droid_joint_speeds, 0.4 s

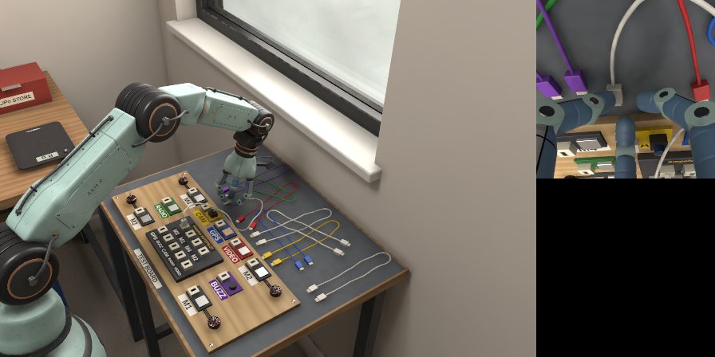R joints 6 48 65 9 75 141, 541 -26 29, -27 16 -95, -85 -51 16, 20, tips 0 -19 146, 16 10 146, -14 8 146. Torso joints 228. Base. Camera -279 -744 934, 64 46 -61, 58 -81 0

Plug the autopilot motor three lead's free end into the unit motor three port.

[-0.08, -0.31, 0.54, -0.18, -0.68, 0.13, 0.85, 0.000, 0.000, 0.000, 0.000, 0.000, 0.000, -0.002, 0.001, 0.002, 0.000, 0.000, 0.000, 0.000]
